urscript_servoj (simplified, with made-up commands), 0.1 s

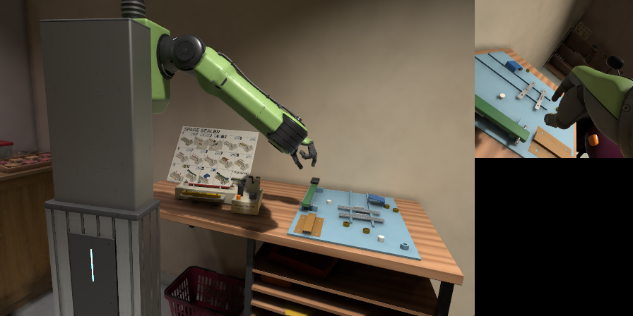R joints -10 55 119 -115 98, 342 -514 1009, -3 -30 -95, -2 -95 30, 17, tips 15 24 124, 15 69 125, 6 43 74, -10 40 66. Torso joints 804. Base. Camera -746 -489 1235, 96 21 -20, 22 -97 4
servoj([-0.1799, 0.9521, 2.0776, -2.0043, 1.7147])
rq_move(209)
set_thumb([0.015, 0.024, 0.124])
set_index([0.015, 0.069, 0.125])
set_middle([0.006, 0.043, 0.074])
set_ring([-0.010, 0.040, 0.066])
set_torso([0.804])
set_base([0.000, 0.000, 0.0000])

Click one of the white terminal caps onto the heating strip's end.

servoj([-0.1520, 0.9351, 2.0206, -1.9693, 1.6947])
set_middle([0.006, 0.044, 0.074])
set_base([0.000, 0.000, 0.0001])
